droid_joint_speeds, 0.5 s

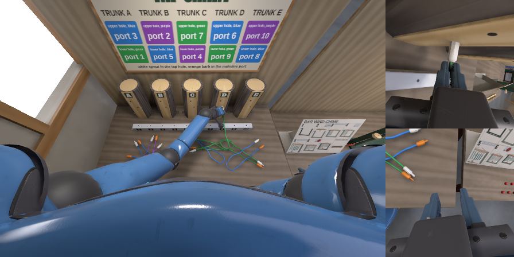R joints 86 -5 130 30 -106 -90, 211 -550 1095, 50 -22 -84, 21 -91 36, 36. L joints -34 26 63 20 -39 38, 611 -207 1002, 50 -60 -62, 1 -71 71, 7. Torso joints 831. Base. Head 0 62. Camera 94 0 1738, 47 0 -88, 0 -100 0

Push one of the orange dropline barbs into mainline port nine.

[-0.01, -0.01, 0.00, 0.00, 0.01, 0.00, 0.62, 0.00, -0.02, 0.04, 0.00, -0.02, 0.01, 0.69, 0.000, -0.001, 0.000, -0.001, 0.00, 0.00]
